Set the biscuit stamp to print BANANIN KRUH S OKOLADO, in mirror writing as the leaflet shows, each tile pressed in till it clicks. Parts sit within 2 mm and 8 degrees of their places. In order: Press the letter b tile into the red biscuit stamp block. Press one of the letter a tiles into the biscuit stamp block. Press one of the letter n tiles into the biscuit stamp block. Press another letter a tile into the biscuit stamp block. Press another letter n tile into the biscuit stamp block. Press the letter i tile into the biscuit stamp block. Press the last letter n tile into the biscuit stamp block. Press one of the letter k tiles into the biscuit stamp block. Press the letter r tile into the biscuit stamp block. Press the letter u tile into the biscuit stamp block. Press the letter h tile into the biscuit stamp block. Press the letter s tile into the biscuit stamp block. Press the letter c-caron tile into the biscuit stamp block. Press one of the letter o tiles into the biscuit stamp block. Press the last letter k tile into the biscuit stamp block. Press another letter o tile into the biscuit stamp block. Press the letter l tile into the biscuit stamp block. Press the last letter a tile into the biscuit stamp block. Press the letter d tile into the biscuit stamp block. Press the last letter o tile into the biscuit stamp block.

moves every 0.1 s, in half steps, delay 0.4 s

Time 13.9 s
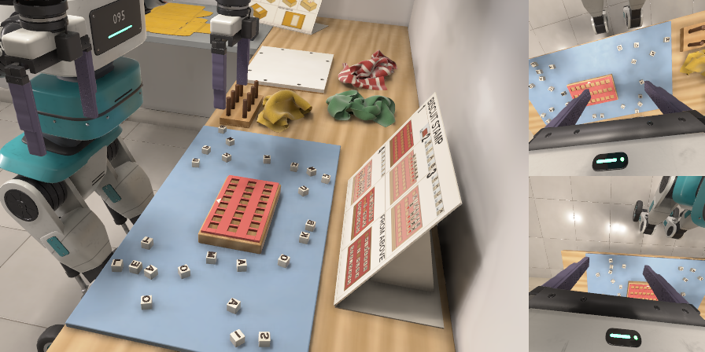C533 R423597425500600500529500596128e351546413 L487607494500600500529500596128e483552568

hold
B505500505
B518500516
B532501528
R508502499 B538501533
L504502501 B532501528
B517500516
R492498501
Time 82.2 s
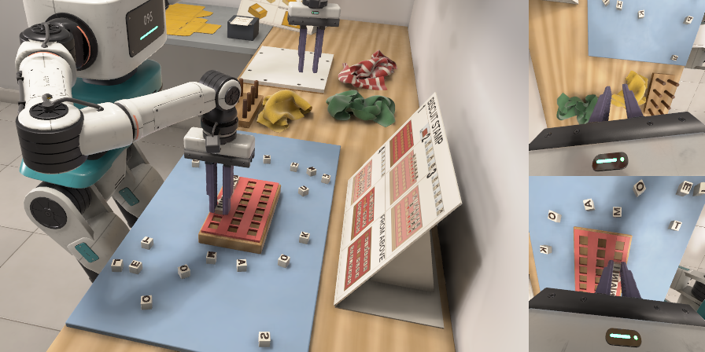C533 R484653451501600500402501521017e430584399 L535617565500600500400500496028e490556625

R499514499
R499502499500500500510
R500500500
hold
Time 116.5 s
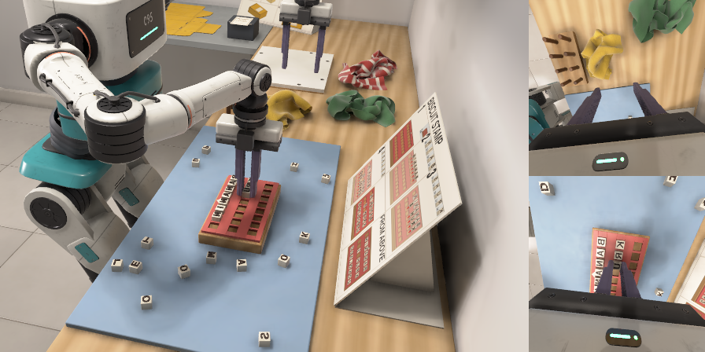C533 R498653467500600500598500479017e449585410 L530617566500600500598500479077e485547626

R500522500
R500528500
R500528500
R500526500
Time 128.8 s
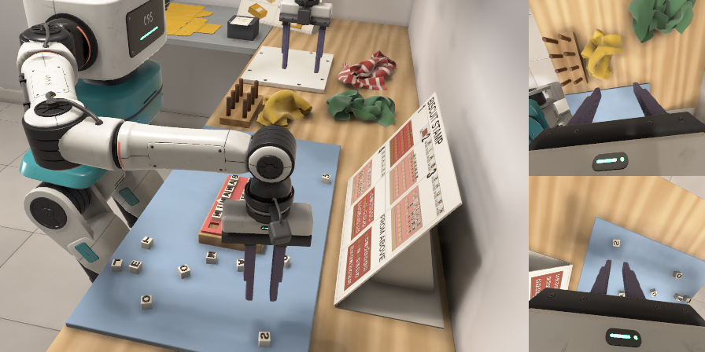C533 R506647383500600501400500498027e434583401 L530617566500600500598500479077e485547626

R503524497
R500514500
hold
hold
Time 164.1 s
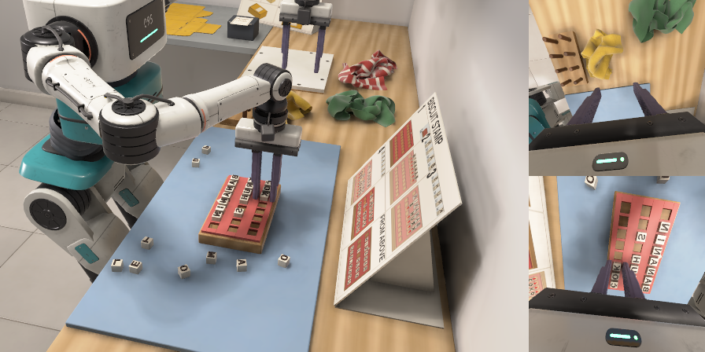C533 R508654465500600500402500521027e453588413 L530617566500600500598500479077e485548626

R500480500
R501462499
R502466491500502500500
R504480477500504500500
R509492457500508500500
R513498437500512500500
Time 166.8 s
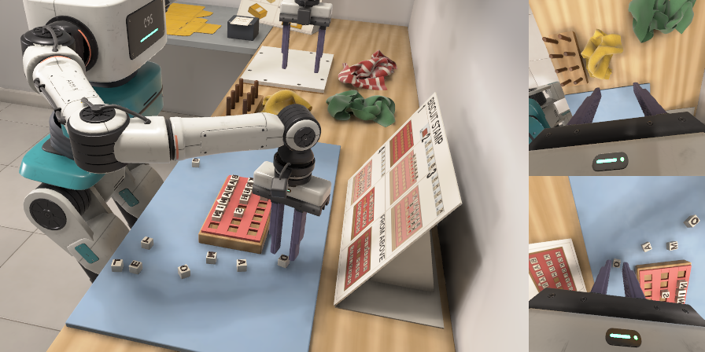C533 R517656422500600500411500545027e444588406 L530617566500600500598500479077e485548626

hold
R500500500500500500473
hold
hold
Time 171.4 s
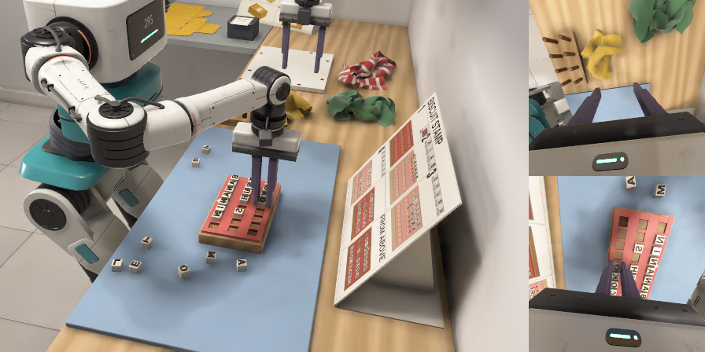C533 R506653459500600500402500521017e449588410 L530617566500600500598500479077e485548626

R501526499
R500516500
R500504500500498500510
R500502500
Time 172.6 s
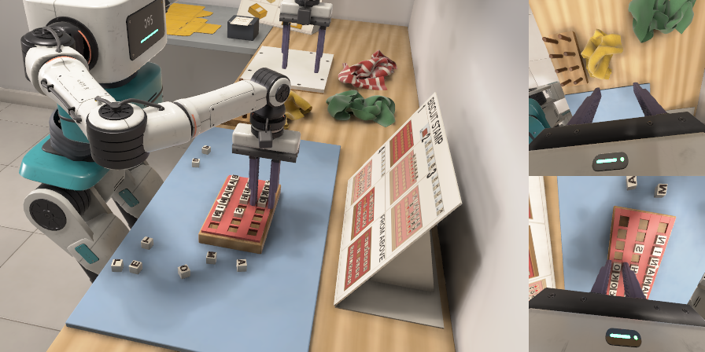C533 R506654459500600500402500520027e449588410 L530617566500600500598500479077e485548626

R463492475500472500500
R446498465500458500500e444490464
R429500453499446501500
R417500445499436501500
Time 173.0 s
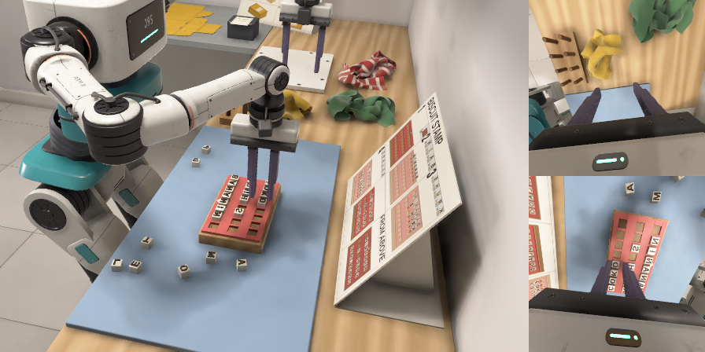C533 R504647458500600500401500515027e447585409 L530617566500600500598500479077e485548626

R412502443501434501500
R411500440501434501500
R411500440499432501500
R412500443499432501500
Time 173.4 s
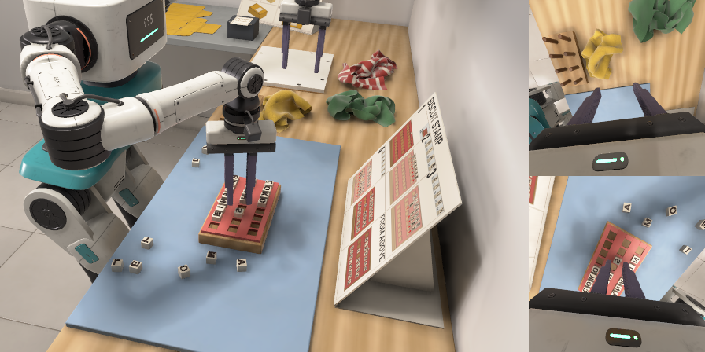C533 R489647448501600500403500475027e431584400 L530617566500600500598500479077e485548626

R413500444500432503500
R413500444500432503500
R413502441499432501500
R414502443499434501500
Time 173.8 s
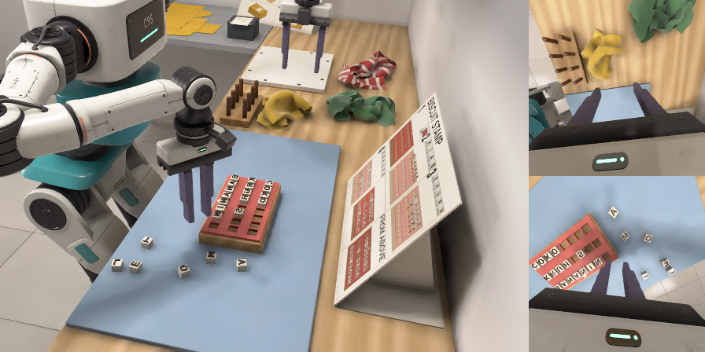C533 R469647434501600500428501430027e405583394 L530617566500600500598500479077e485548626

R423500451499442501500e398496530
R438502461500452503500e422496530
R459512471501466501500e450496523
R473524482499480501500
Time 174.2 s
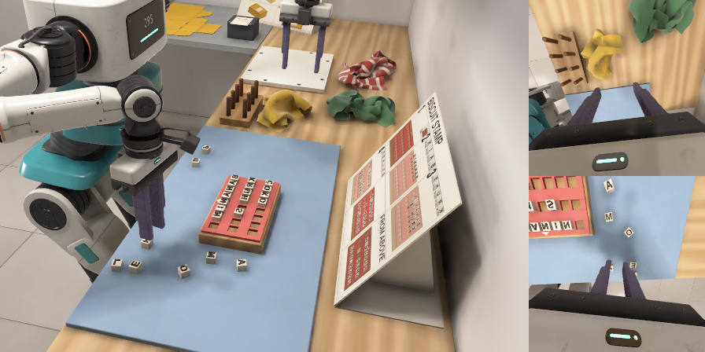C533 R450647421501600500473500404027e378580397 L530617566500600500598500479077e485548626

R490528491499490501500
R497526497
R500514500500500500500
hold
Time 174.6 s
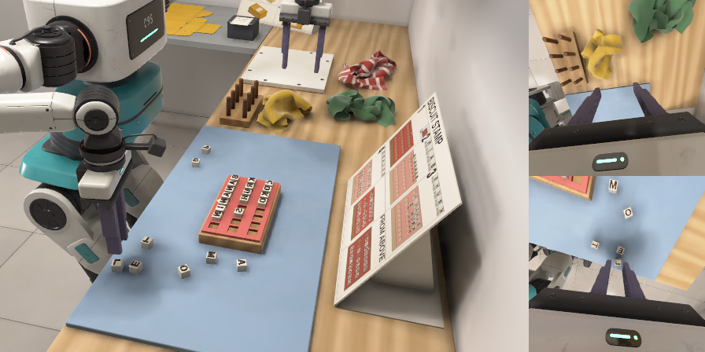C533 R440649415501600500500500400027e365579403 L530617566500600500598500479077e485548626

hold
hold
R500514500
R499526501
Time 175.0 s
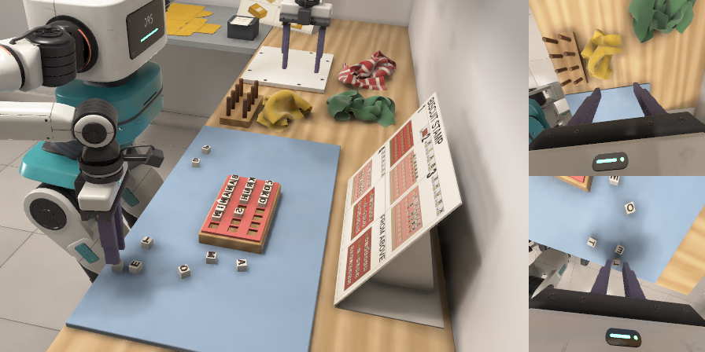C533 R439653414500600500501500400027e366579403 L530617566500600500598500479077e485548626

R499526501
R500522500
R500516500
R500510500
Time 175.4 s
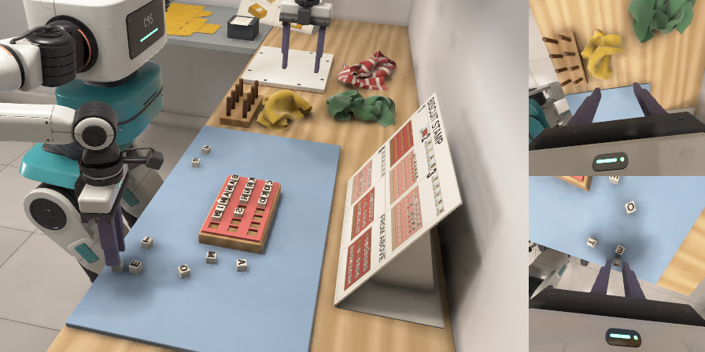C533 R439656415500600500501500400027e366578403 L530617566500600500598500479077e485548626

hold
hold
R500500500500500500473
hold
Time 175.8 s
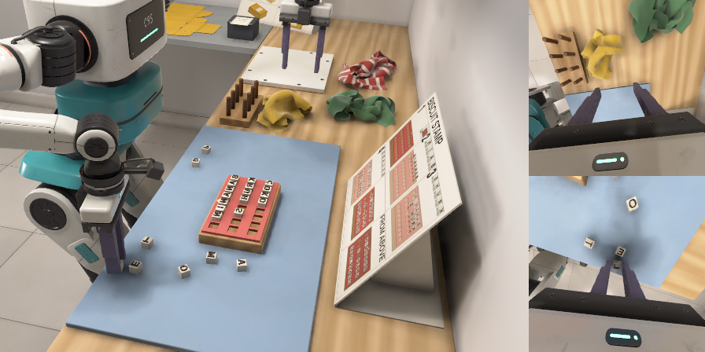C533 R439660415500600500501500400027e367578402 L530617566500600500598500479077e485548626

hold
hold
hold
hold
hold
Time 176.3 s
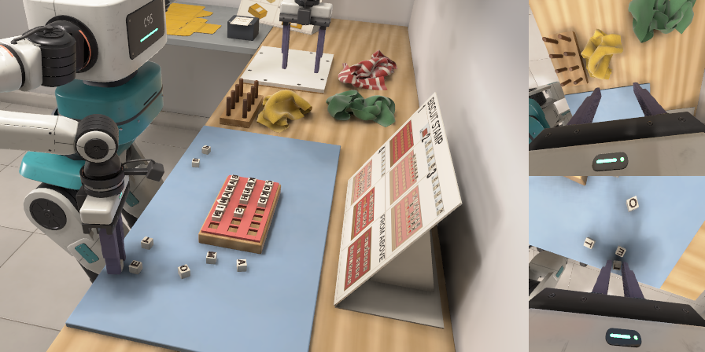C533 R439660415500600500501500400017e367578402 L530617566500600500598500479077e485548626

hold
R500480500
R501460501
R509450505500506500500
R519448512500514500500
R537452522500528500500
R553464531500542500500
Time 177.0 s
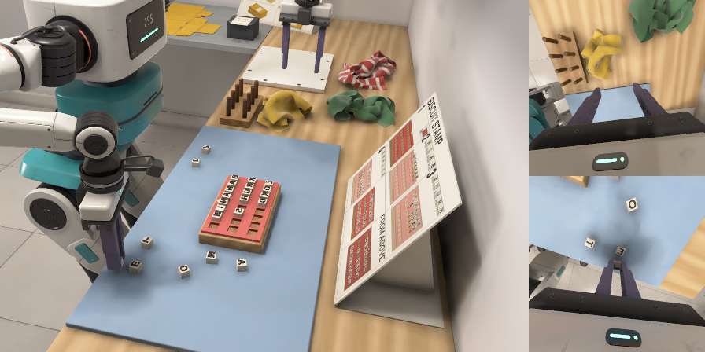C533 R439655415500600500501500400017e366578403 L530617566500600500598500479077e485548626

R572482540501554501500
R582494546500564500500
R587500550500568500500
R587500550500568500500
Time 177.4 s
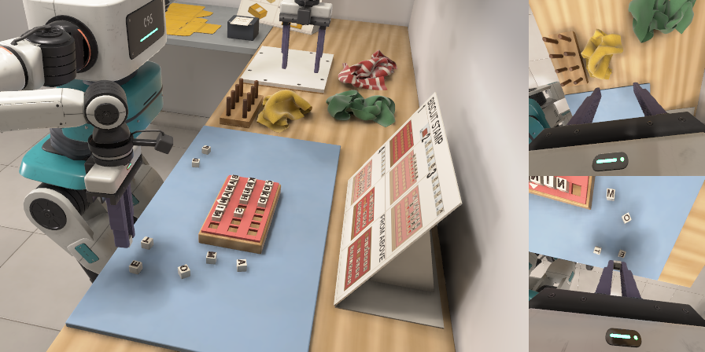C533 R447645419500600500480500402017e375579399 L530617566500600500598500479077e485548626

R587500550500568497500
R587500550500568497500e607504506
R587500550500568497500e606496516
R587500550499568499500e602500524
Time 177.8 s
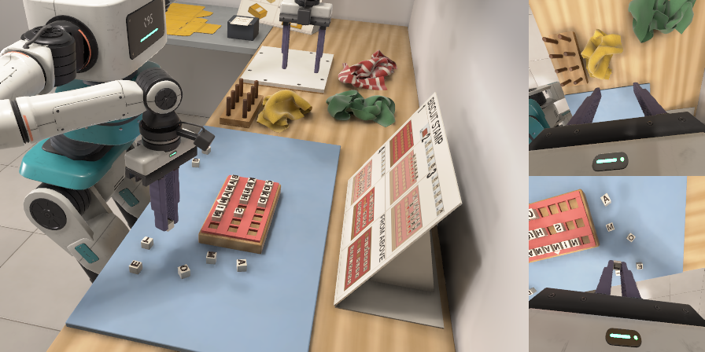C533 R466644430499600500435499424017e401582394 L530617566500600500598500479077e485548626

R585500549500568500500
R584500547501566499500
R575500542500558497500
R562500536500548497500
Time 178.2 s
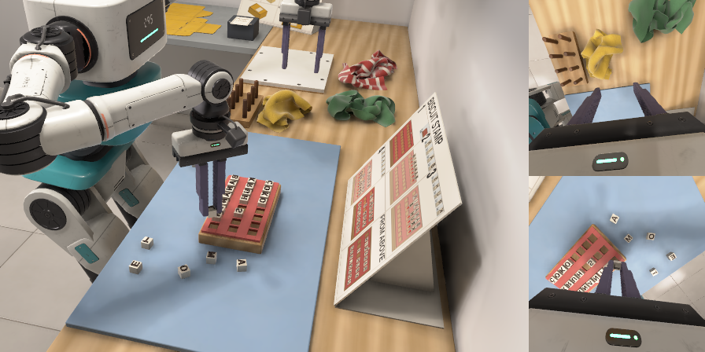C533 R485644442499600500406499467017e426583398 L530617566500600500598500479077e485548626

R543500524500534497500
R525502514500520497500
R512510505
R503520500500502500500
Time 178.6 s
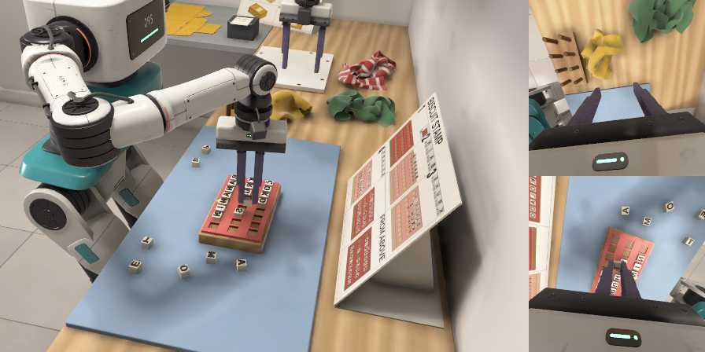C533 R502644451499600500401499511017e443584406 L530617566500600500598500479077e485548626

R500520500
R500514500
hold
hold
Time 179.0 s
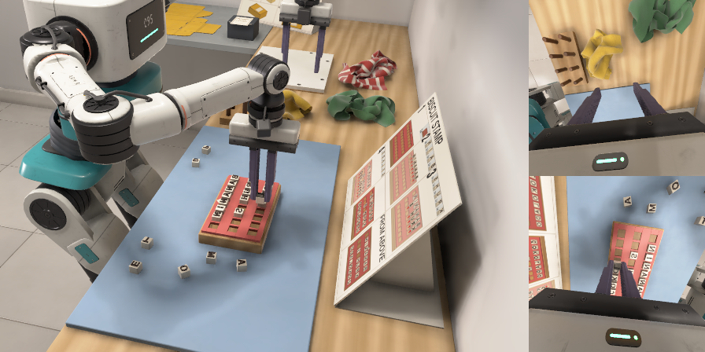C533 R505647453500600500402500521017e446585408 L530617566500600500598500479077e485548626

hold
R499508501
R500516503
R501516501
R500512500
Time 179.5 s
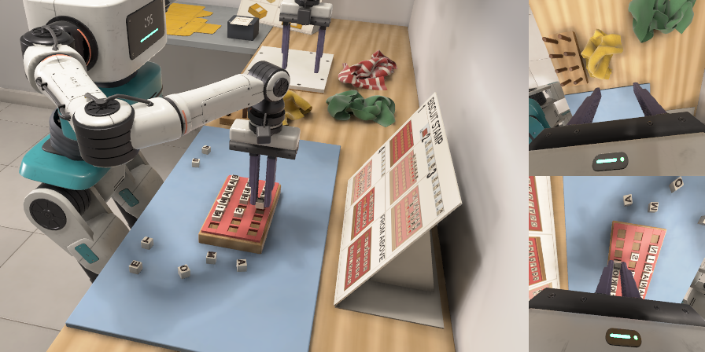C533 R505648453500600500402500521017e446585408 L530617566500600500598500479077e485548626

R500510500
R500508500
R500506500
hold
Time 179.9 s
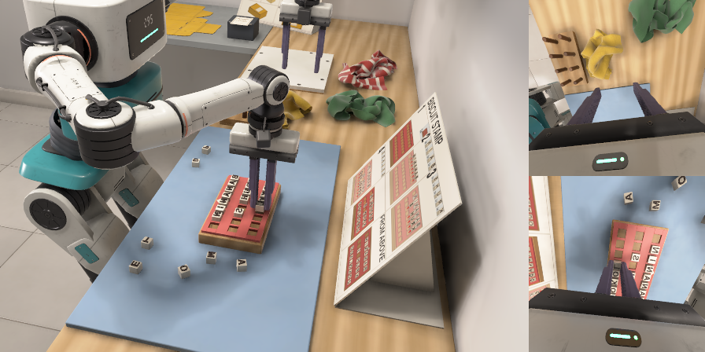C533 R505651453500600500402500521017e446587408 L530617566500600500598500479077e485548626

hold
hold
R500508500
R500516500
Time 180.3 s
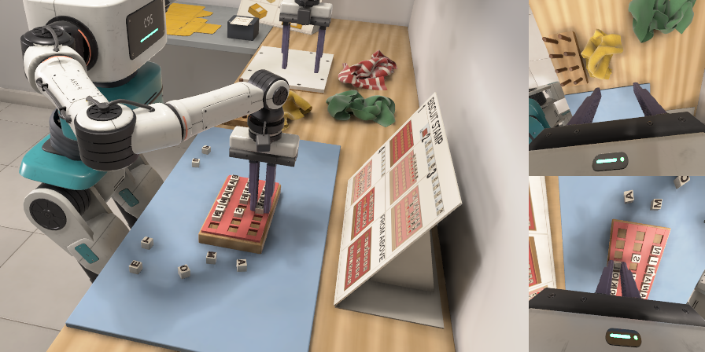C533 R505653453500600500402500521017e446587408 L530617566500600500598500479077e485548626

R500524500
R500528500
R501528499
R501526499
R500516500
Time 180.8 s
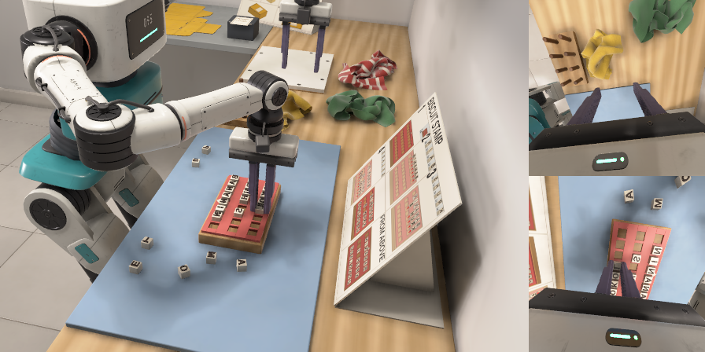C533 R505653454500600500402501521017e446588408 L530616566500600500598500479077e485548626

R500504500500500500510
R500502500
hold
hold
hold
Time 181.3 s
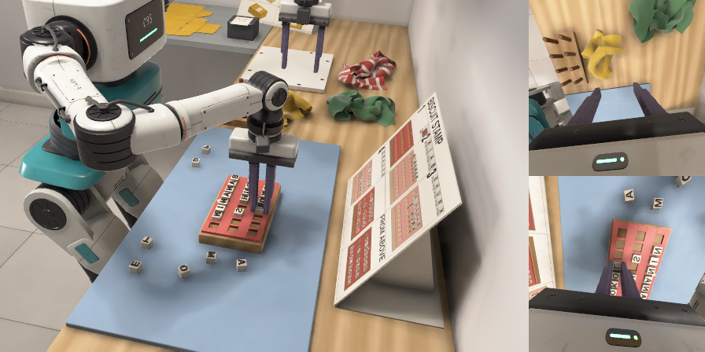C533 R505653454500600500402500521017e446588408 L530617566500600500598500479077e485548626

hold
hold
hold
R500480500
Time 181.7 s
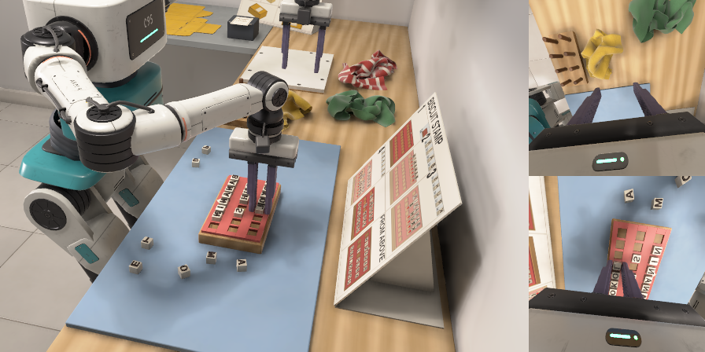C533 R505654454500600500402500521027e446588408 L530617566500600500598500479077e485548626

R500462497
R499466492500498500500
R495482482500496500500
R491492465500492500500
R487498448500486500500
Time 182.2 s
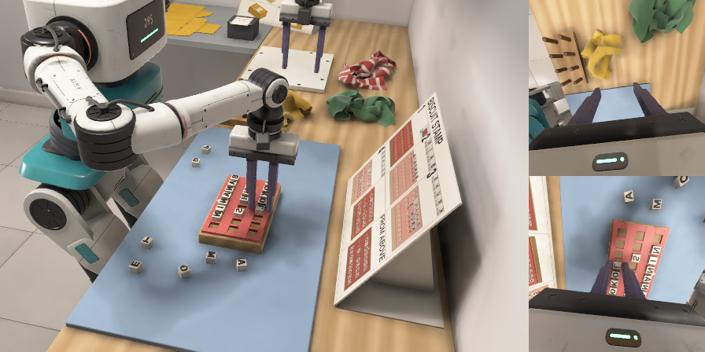C533 R505649453501600500402501521027e446586408 L530617566500600500598500479077e485548626

R485500433501482501500
R481500422501480501500
R480500418500480500500
R481500419499480499500e452488479
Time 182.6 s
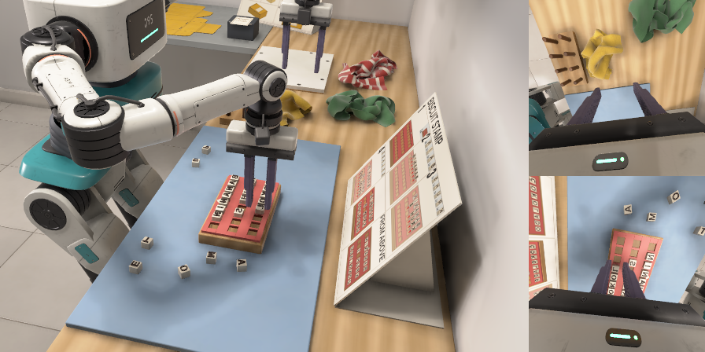C533 R503647446501600500401501514027e441585404 L530617566500600500598500479077e485548626

R483502429499482501500e462490485
R487502443499484501500
R491512459500490500500
R494524476499494499500
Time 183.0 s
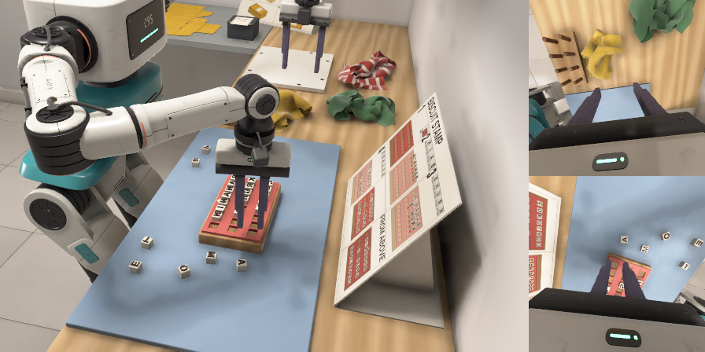C533 R499647428501600500400501498027e430584399 L530617566500600500598500479077e485548626

R497528489
R500526497
R500516500
hold
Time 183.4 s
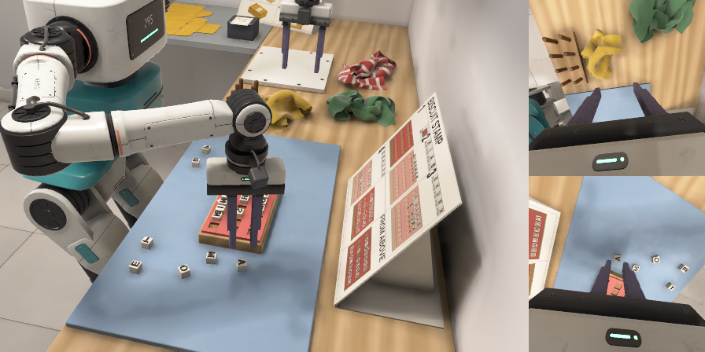C533 R497649418500600500401500489027e425584397 L530617566500600500598500479077e485548626

hold
R501512499
R503524500
R501528501
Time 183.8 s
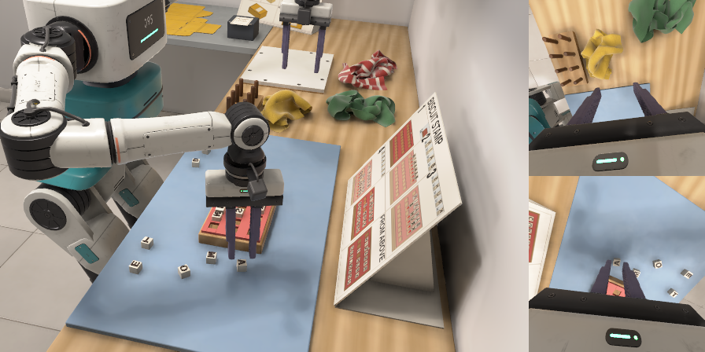C533 R497653418500600500401500489027e425585397 L530617566500600500598500479077e485548626

R500524500
R500516500
R500510500
hold
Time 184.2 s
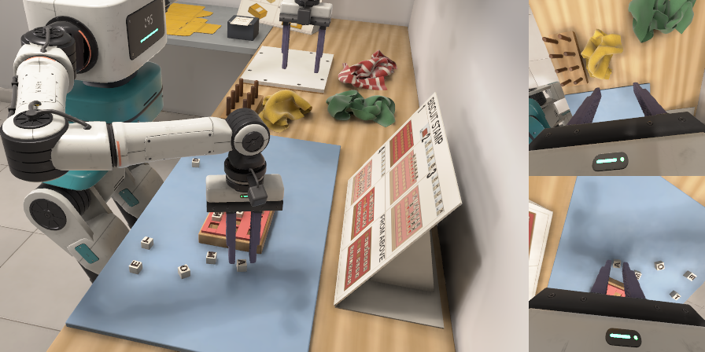C533 R497657418500600500401500489027e425587397 L530617566500600500598500479077e485548626

hold
R500500500500498500473
hold
hold
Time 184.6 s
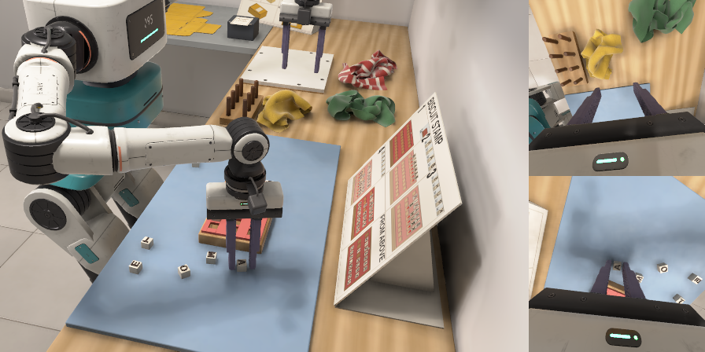C533 R497660418500600500401500489027e425587398 L530617566500600500598500479077e485548626

hold
hold
hold
R500480500
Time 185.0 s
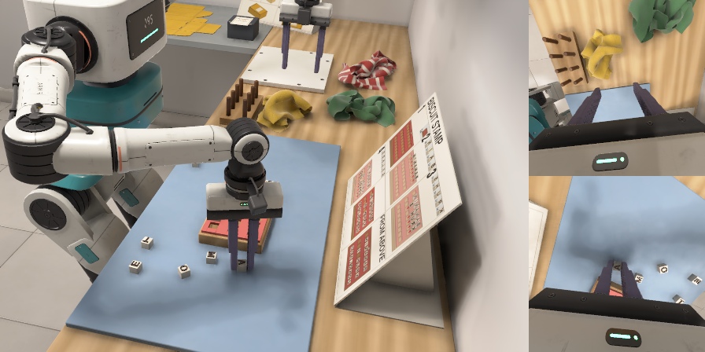C533 R497660418500600500401500488017e425587398 L530617566500600500598500479077e485548626

R500460500
R500448503500494500500
R502446507501482501500
R502452513500466503500
R505464518499450501500
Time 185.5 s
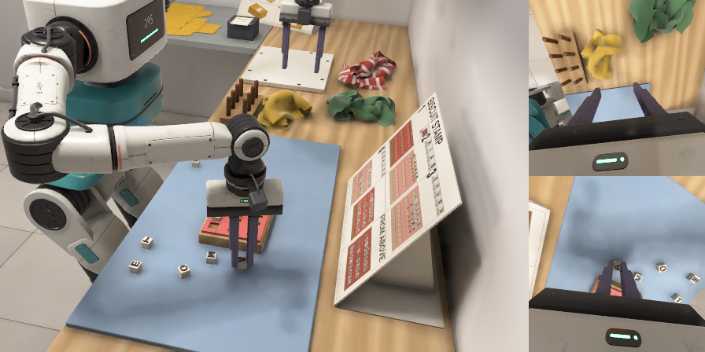C533 R497655418501600500401501488017e425586397 L530617566500600500598500479077e485548626

R507480525500434500500
R507494528500422500500
R506500529500418500500e514494505
R506500529500418500500
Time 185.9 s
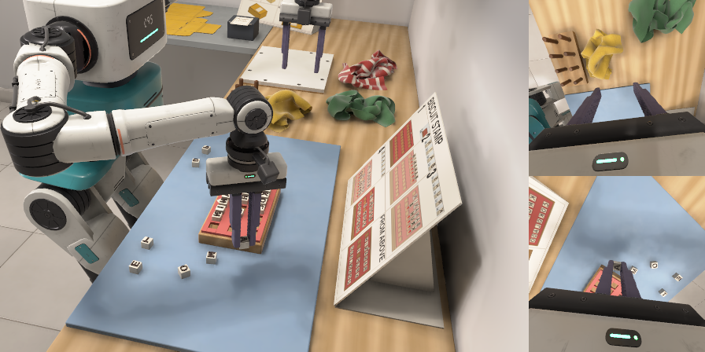C533 R498645421500600500407500464017e427584398 L530617566500600500598500479077e485548626

R506500529501418499500
R506502529501418501500
R509500529501418501500
R509500529500418500500
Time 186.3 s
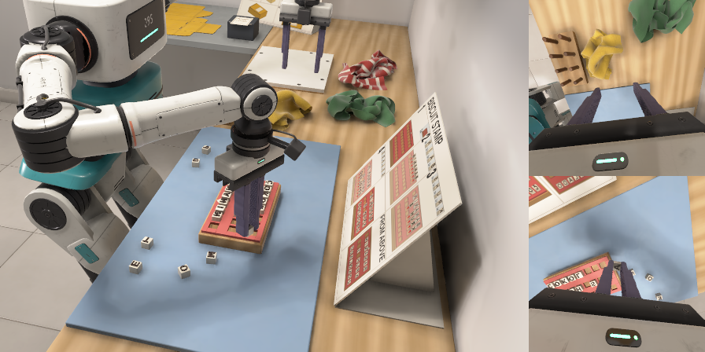C533 R499644427500600499445500416017e430583399 L530617566500600500598500479077e485548626

R506500529500418500500
R506500529500418500500
R506500529501418499500e517494507
R506500529500420500500
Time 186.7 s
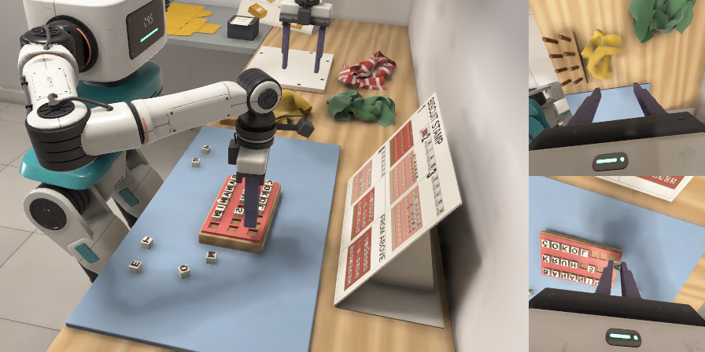C533 R501644434500600500506500400017e434584401 L530617566500600500598500479077e485548626

R507500528500420500500
R507500528501420501500
R506500527501428501500
R504500522500442500500
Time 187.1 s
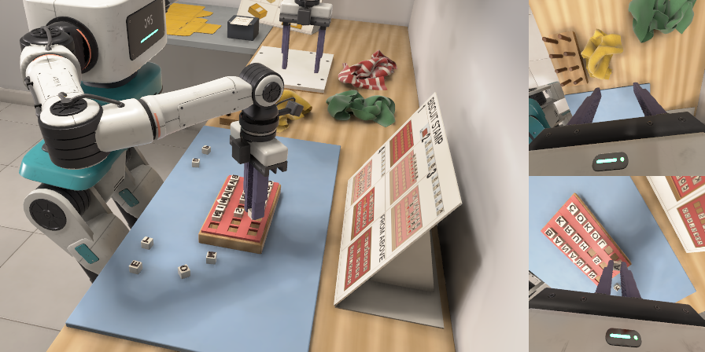C533 R502644440500600500564500423017e438583403 L530617566500600500598500479077e485548626

R504500514500460500500
R502502507500476500500
R500512503500488500500
R500520503
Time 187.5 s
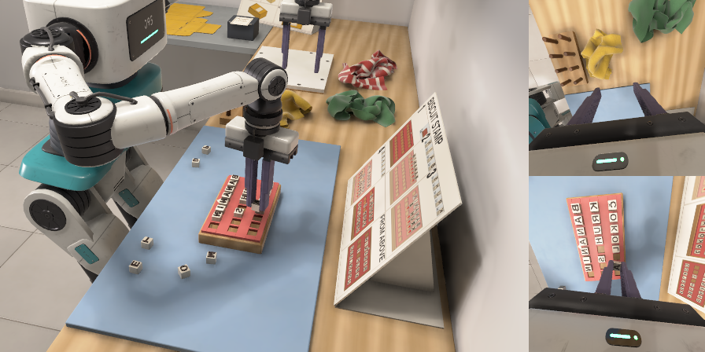C533 R504644446500600500595500468017e441584405 L530617566500600500598500479077e485548626

R500518500
R501514499
hold
hold
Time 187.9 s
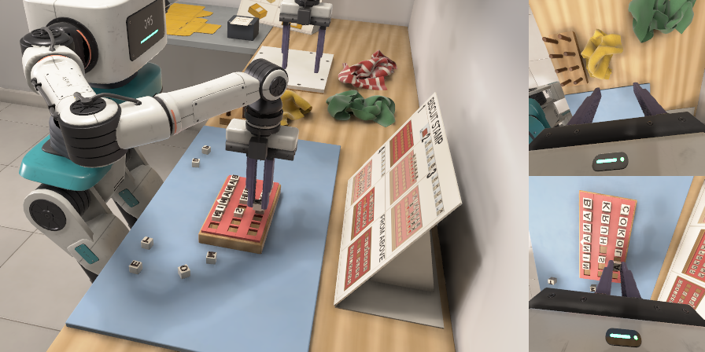C533 R504647447500600500598500480017e442585405 L530617566500600500598500479077e485548626

hold
R500508500e499494499 Le501490501
R501516501
R501516501
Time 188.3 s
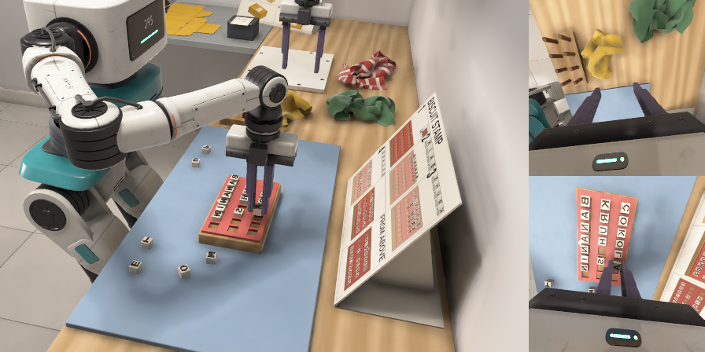C533 R504648447500600500598500479017e442585405 L530617566500600500598500479077e485548626

R500514500
R500510500
R500508500
hold
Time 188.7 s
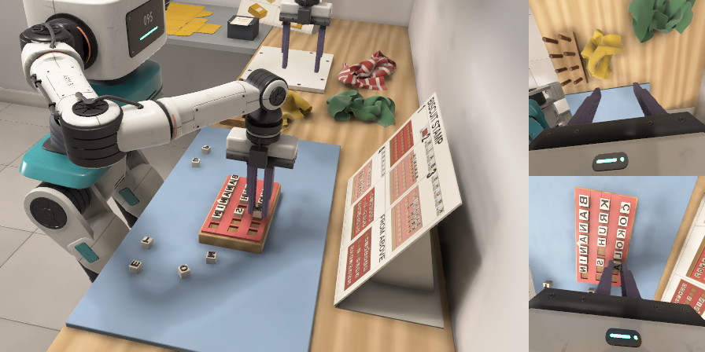C533 R504651447500600500598500479017e442585405 L530617566500600500598500479077e485547626

hold
R500500500
hold
R500502500
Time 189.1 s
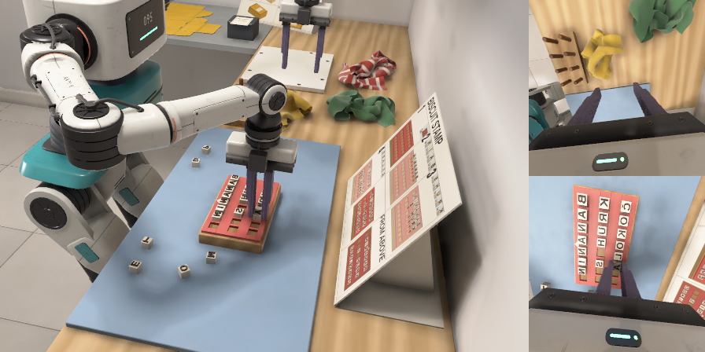C533 R504653447500600500598500479017e442586405 L530617566500600500598500479077e485547626

R500510500
R500516500
R500522500
R500528500
R501528499
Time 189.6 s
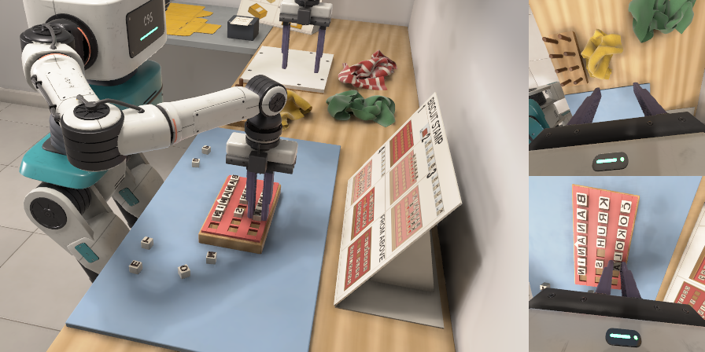C533 R504653447500600500598500479017e442586405 L530617566500600500598500479077e485547626

R501526499
R501514499
R500504500500500500510
R500502500
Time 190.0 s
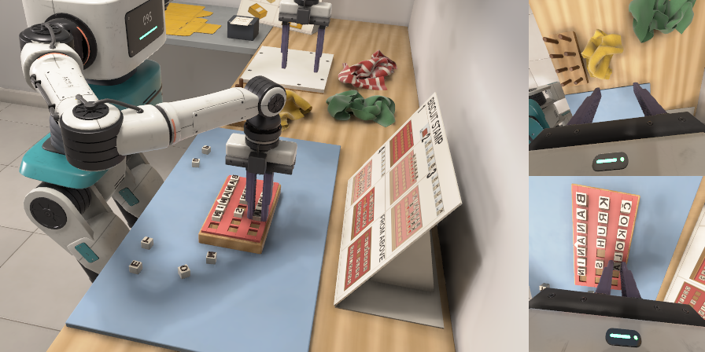C533 R504653447500600500598500479017e442586405 L530616566500600500598500479077e485547626

hold
R500500500
hold
hold
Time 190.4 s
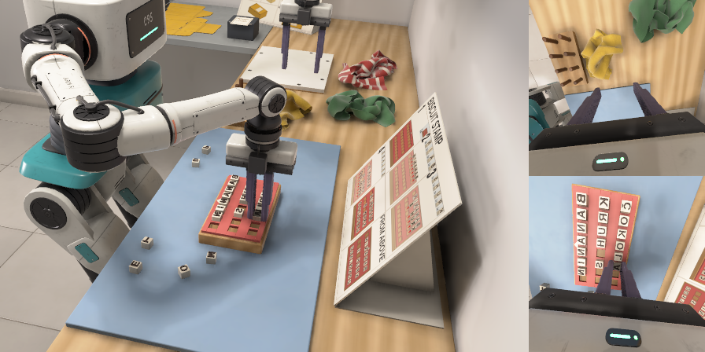C533 R504653447500600500598500479026e442586405 L530617566500600500598500479077e485547626

hold
R500480500
R500464500
R496468507
R490480518500498500500
R478490534
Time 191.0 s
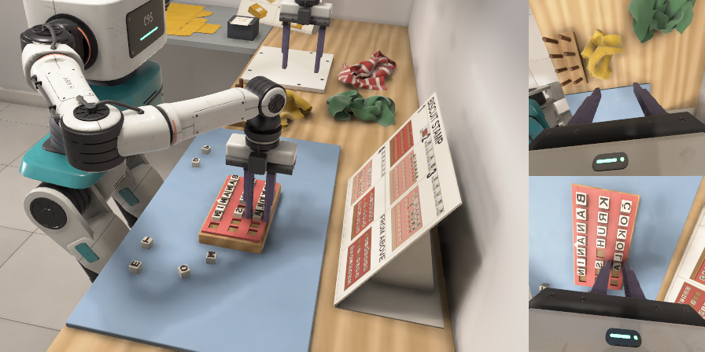C533 R504653447500600500598500479027e442586405 L530617566500600500598500479077e485547626

R466498550500496500500
R459500565500494500500
R452500575501494501500
R448500580501494501500
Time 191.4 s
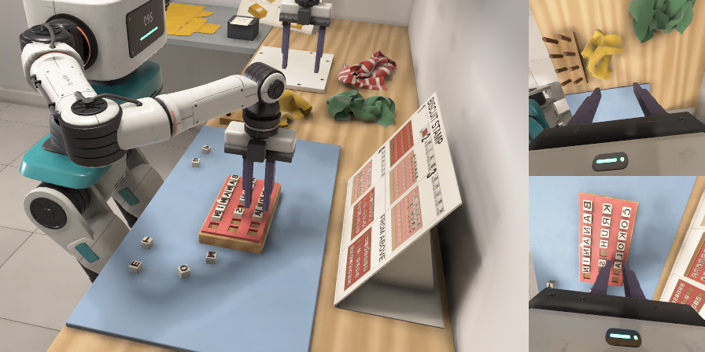C533 R502647450500600500598500480027e442584405 L530617566500600500598500479077e485547626

R448502580500494500500
R448502580500494500500e534498525
R448500580501494501500e540496533
R449500578501492501500
